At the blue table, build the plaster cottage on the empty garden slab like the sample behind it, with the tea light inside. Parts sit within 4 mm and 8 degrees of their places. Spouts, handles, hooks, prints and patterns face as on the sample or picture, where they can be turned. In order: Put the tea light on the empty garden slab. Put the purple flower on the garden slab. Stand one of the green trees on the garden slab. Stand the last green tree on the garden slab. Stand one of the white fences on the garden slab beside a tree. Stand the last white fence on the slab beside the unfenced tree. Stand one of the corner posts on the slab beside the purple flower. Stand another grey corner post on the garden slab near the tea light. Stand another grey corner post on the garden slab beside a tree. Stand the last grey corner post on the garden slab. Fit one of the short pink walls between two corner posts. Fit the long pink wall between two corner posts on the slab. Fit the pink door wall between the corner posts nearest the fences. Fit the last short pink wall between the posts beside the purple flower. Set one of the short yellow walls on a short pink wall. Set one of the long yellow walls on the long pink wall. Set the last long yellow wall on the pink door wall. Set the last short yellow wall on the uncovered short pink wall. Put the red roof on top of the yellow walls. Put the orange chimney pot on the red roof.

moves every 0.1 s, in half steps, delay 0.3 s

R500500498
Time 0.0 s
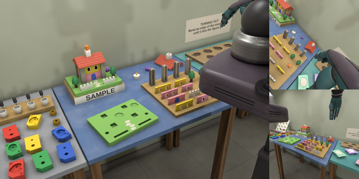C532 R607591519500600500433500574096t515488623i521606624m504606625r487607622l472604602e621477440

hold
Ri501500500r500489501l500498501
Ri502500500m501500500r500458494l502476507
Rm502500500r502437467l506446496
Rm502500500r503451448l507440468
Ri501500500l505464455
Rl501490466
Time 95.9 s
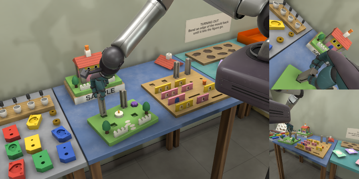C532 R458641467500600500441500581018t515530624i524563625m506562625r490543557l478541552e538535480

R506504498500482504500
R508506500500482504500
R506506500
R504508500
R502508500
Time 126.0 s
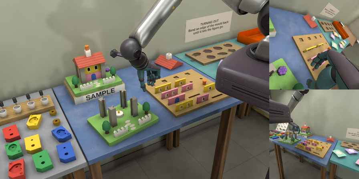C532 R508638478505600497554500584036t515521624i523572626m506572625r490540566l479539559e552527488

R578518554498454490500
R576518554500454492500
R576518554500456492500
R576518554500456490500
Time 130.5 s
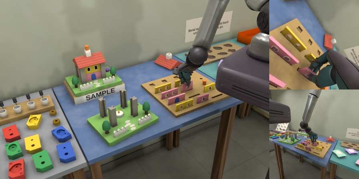C532 R557657515526596514454500589004t515536625i525553626m507555625r490540562l479540556e588525501

R431422452500462500500e483426454
R420438446500456500500e481446463
R418456444500454500500
R416470444498454500500
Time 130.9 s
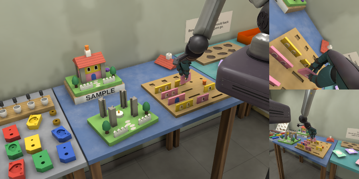C532 R553643512524596516447500585004t515535625i525553626m506556625r490541560l479541554e587511494

R414480444498454500500
R414484444500454502500
R416486444500452502500e470498491
R416486444500452502500e472498491
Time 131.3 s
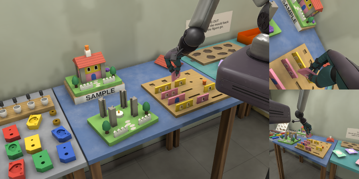C532 R541635505521596521429500571004t515535625i525553626m506556625r490541560l479541554e583503489

R416486444500452500500e470498489
R416488444500454500500
R414486444500454500500
R416486444498454500500
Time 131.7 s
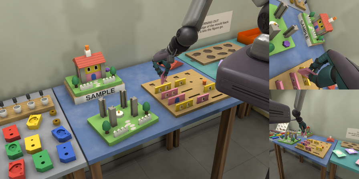C532 R524632495513596526411500546004t515535625i525553626m506556625r490541560l479541554e578502487

R416486444498454502500
R416486444500452502500
R416486444500452502500
R416486444500452500500e466508489
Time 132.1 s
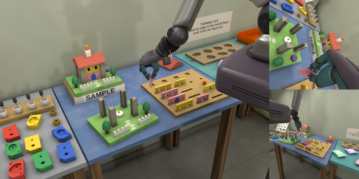C532 R509630486506596528402500521004t515535625i525553626m506556625r490541560l479541554e571501484

R416486446500454500500
R416488446500454500500i498494498r500501499
R416488446500454500500
R416490446498452500500
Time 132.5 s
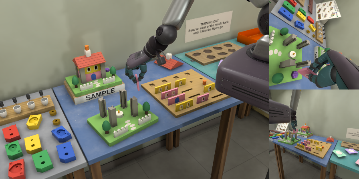C532 R495628477498596529400500494004t515535625i525553626m506555625r490541560l479541554e565501481

R418494446498454502500
R421500448498454502500
R429508454500460502500
R441518464500466500500
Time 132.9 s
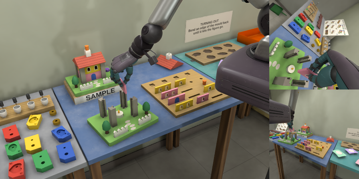C532 R480627468491596527405501468004t514535625i524553626m506555625r490542559l479541554e558503479

R461526473500476500500
R480526487
R494520494
R500510498
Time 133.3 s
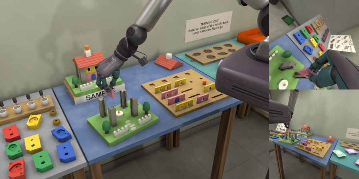C532 R467628460485596524416500446004t514535625i524553626m506555625r490542559l479541554e552509478

hold
hold
hold
hold
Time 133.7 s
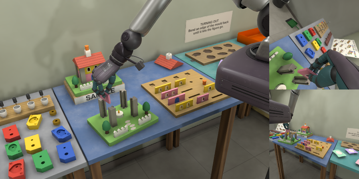C532 R464632458484596523419500442004t514535625i524553626m506555625r490542559l479541554e549514480

hold
R504498502
R506498502
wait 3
R504500500496506502500
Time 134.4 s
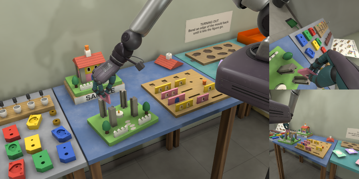C532 R464632458484596523419500442004t514535625i524553626m506555625r490542559l479541554e549514480

R506500500492510504500
R508502500490516504500
R508504500490516504500
R506506498492512504500
R504506498
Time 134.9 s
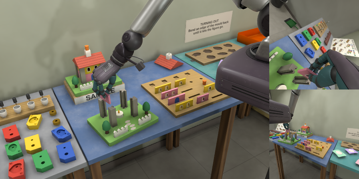C532 R465632458483596522417498444004t514535625i524553626m506555625r490542559l479541554e550515481

R504504500
R504504500
R502504500
R502504500
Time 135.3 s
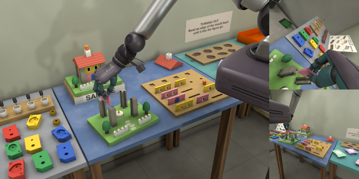C532 R465633458483597518414494450004t514535625i524553626m506555625r490542559l479541554e552517484

R502506500
R502506500
R502506500
R502506500t503507498
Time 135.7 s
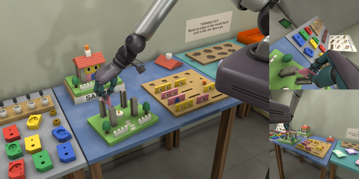C532 R465634458483597518414494450004t514535625i524553626m506555625r490542559l479541554e552519485

hold
hold
hold
hold
